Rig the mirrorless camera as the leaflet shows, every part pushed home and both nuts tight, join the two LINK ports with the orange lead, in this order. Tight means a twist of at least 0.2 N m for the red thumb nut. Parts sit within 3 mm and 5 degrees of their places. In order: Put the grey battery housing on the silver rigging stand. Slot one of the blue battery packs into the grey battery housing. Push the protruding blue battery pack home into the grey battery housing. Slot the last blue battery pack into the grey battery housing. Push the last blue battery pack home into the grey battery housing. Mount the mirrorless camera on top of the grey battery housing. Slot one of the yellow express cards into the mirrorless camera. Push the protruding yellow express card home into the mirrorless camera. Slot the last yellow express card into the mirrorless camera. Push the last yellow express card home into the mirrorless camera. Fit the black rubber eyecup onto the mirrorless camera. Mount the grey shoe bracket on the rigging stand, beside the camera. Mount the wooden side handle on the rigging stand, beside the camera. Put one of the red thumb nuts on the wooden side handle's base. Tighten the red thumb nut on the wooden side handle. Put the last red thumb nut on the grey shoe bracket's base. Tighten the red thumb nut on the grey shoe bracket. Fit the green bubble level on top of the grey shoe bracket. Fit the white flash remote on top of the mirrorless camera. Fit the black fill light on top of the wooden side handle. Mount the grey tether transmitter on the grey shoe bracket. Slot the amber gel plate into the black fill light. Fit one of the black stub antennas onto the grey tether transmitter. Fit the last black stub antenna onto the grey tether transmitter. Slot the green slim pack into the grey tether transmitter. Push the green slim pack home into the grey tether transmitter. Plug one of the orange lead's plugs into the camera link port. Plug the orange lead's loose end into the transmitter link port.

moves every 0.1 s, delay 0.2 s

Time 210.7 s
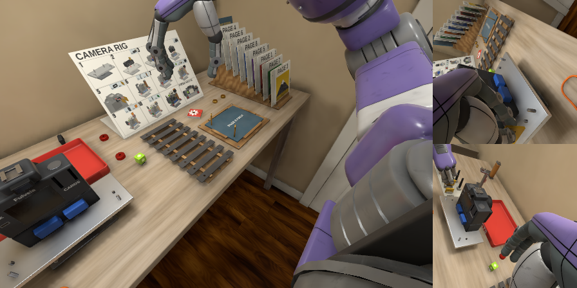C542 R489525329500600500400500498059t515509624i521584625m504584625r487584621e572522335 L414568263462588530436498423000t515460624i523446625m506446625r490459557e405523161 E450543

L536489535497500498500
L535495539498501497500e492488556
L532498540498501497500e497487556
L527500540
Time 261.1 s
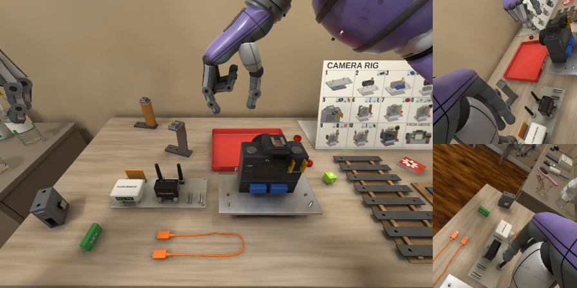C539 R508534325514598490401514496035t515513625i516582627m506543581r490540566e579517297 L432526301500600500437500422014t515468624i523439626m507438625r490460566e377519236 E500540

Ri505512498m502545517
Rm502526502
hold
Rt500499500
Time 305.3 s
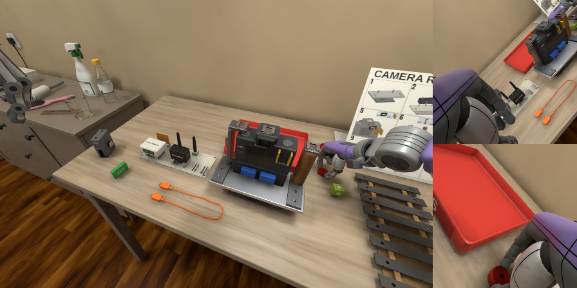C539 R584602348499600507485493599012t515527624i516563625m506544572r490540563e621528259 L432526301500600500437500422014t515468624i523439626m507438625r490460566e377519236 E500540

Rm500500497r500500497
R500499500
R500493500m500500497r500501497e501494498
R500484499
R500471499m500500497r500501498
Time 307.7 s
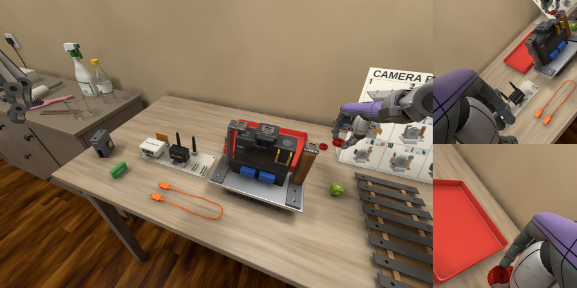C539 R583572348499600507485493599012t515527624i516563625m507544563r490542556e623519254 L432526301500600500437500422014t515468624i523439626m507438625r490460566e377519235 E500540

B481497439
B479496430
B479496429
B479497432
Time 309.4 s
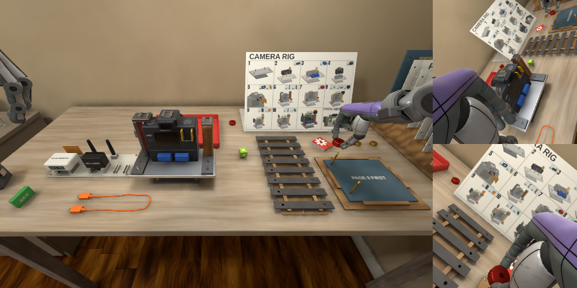C539 R580572348499600507485493599012t516527624i515564625m507545563r490543556e622519256 L432526301500600500437500422014t515468624i523439626m507438625r490460566e377519236 E500540

R446503489500501500500e488490522
R445504489
R446503490500501500500
R446504489t501518495i503482494
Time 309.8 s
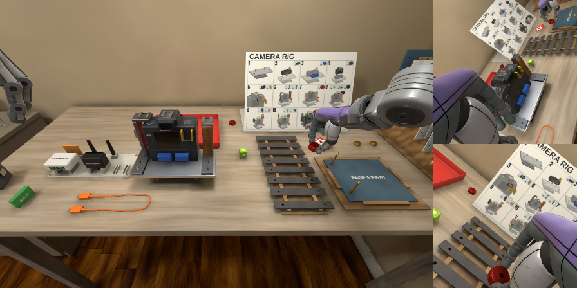C539 R560573343499600507486493599012t516527624i515564625m507545563r490543556e617516265 L432526301500600500437500422014t515468624i523439626m507438625r490460566e377519236 E500540

R447503489e474492532
R446503489500501501500e468490534
R445503489
R446503489
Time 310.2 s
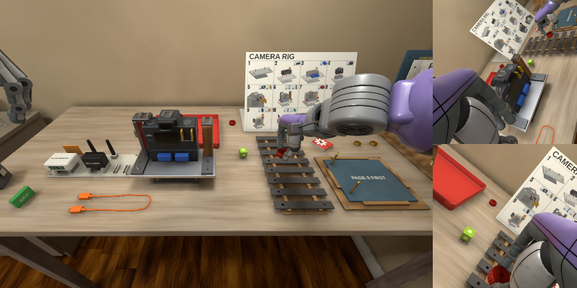C539 R538575339500600507487493599012t516527624i515563625m507545563r490543556e606513278 L432526301500600500437500422014t515468624i523439626m507438625r490460566e377519236 E500540

R447503489499501500500
R447503490e454496530
R445503489500501500500e450496528
R447504491e449499524
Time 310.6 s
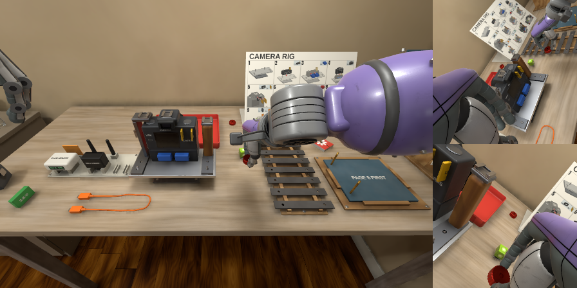C539 R516576334499600507489493599012t516527624i515563625m507545563r490543556e589511291 L432526301500600500437500422014t515468624i523439626m507438625r490460566e377519236 E500540

R459508501e460503517
R474510512
R488510516
R496506514
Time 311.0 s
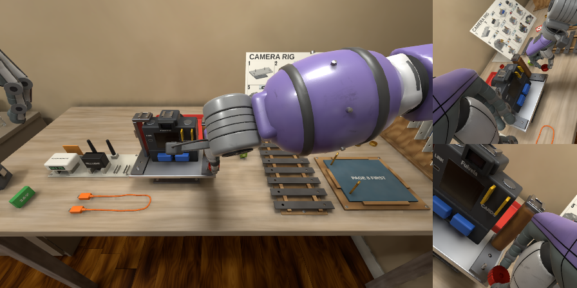C539 R497578332500600507490493599012t516527624i515563625m507545563r490543555e572512299 L432526301500600500437500422014t515468624i523439626m507438625r490460566e377519236 E500540

R500505508
hold
hold
hold
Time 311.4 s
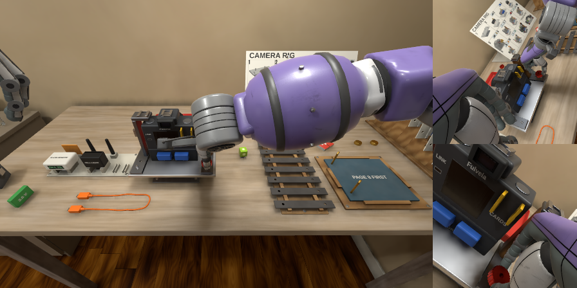C539 R495580337499600507490493599012t516527624i515563625m507545563r490543555e570513299 L432525301500600500437500422014t515468624i523439626m507438625r490460566e377519236 E500540

R500500500500501500500
hold
R500500500499500500500
R500501499498500500500
R500502499
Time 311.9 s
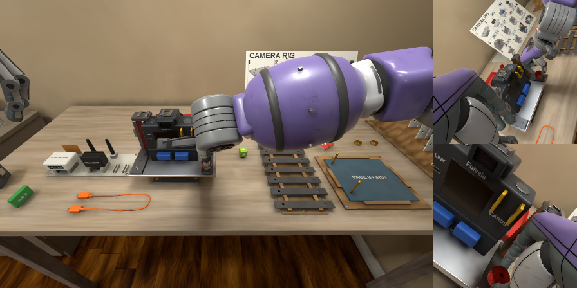C539 R495580337499600506490494599012t516527624i515563625m507545563r490543555e570513299 L432526301500600500437500422014t515468624i523439626m507438625r490460566e377519236 E500540

R500503500
R500503500
R500503500
R500503500
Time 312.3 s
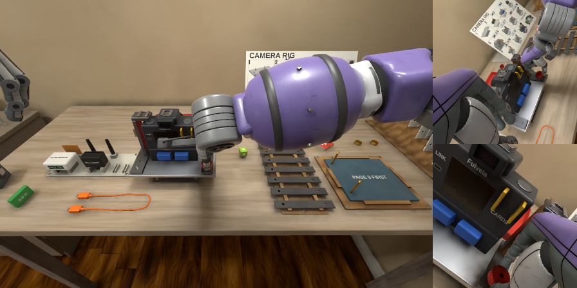C539 R495581336499600505490495599012t516527624i515563625m507545563r490543555e570514299 L432526301500600500437500422014t515468624i523439626m507438625r490460566e377519236 E500540

R500503500t500519494
hold
R500501500
hold
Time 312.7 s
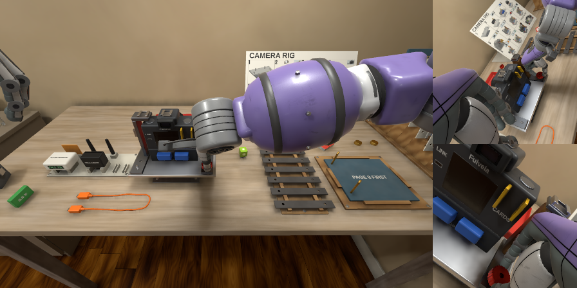C539 R495583336499600505490495599012t514527624i516564625m507545563r490543555e570515300 L432526301500600500437500422014t515468624i523439626m507438625r490460566e377519236 E500540

hold
R500501500
R500502500t503518495
R500502500
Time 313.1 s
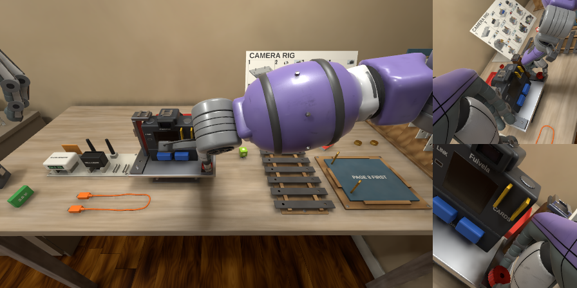C539 R495583336499600505490495599012t514527624i516564625m507545563r490543555e570515300 L432526301500600500437500422014t515468624i523439626m507438625r490460566e377519236 E500540

R500502500
hold
hold
R500501500500508499500
R500501500500515500500
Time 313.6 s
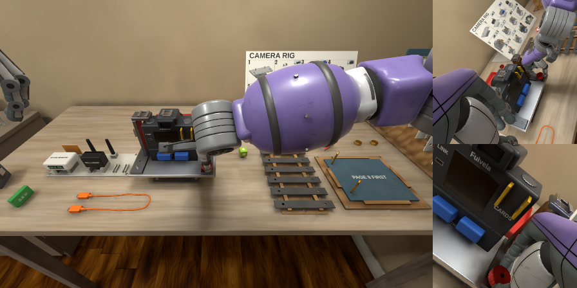C539 R494583336499600505490495599012t514527624i516564625m507545563r490543555e570515300 L432526301500600500437500422014t515468624i523439626m507438625r490460566e377519236 E500540

R500501499500519500500e483500503
R500501499500519500500
R500502500500520500500
R500501500500520500500
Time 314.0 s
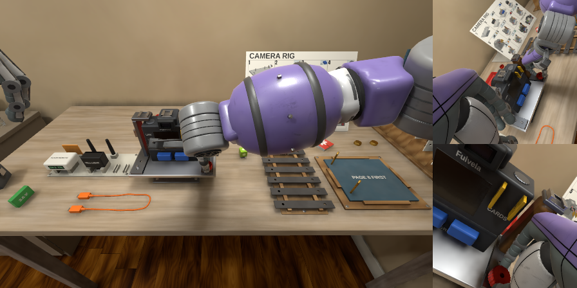C539 R495584337501600505514495599012t514527624i516564625m507545563r490543555e563517301 L432526301500600500437500422014t515468624i523439626m507438625r490460566e377519236 E500540

R500501500500520500500e479503503
R500501500499519499500
R500501500499519500500t504518494
R500501500500519500500
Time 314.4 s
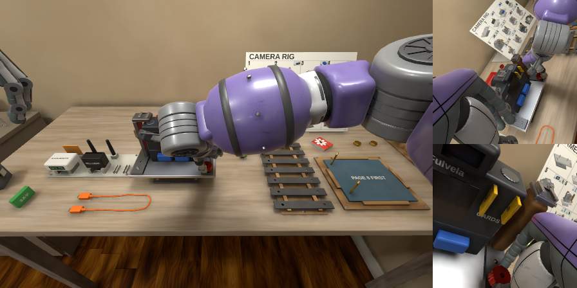C539 R495584337502600504541495591012t514527624i516564625m507545563r490543555e556518303 L432527301500600500437500422014t515468624i523439626m507438625r490460566e377519236 E500540

R499501500500520500500
R499501500500518500500e481504501
R499501500500512500500
hold
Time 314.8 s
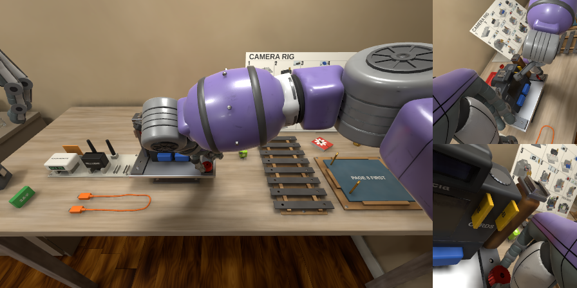C539 R495584337503600503564495577012t514528624i516564625m507545563r490543555e549520303 L432526301500600500437500422014t515468624i523439626m507438625r490460566e377519236 E500540

hold
hold
Rt503514497i501486496
Rt501505499i500495499
Rt500499500i500501500
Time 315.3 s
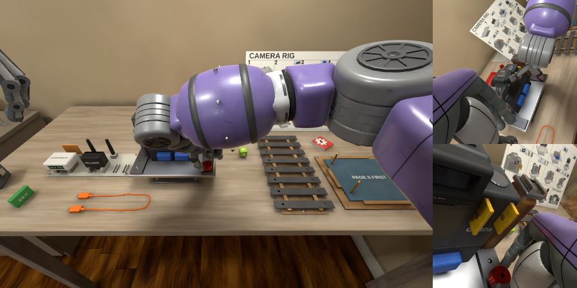C539 R494584336504600504567495574012t514528623i516564625m507545563r490543555e548519303 L432526301500600500437500422014t515468624i523439626m507438625r490460566e377519236 E500540

Rt500499500
Rt500498500i501501500
Rt500498500i500502500
Rt500494500i500507500m500499502r500499502
Rt501494500i500509499m500499506r500499505
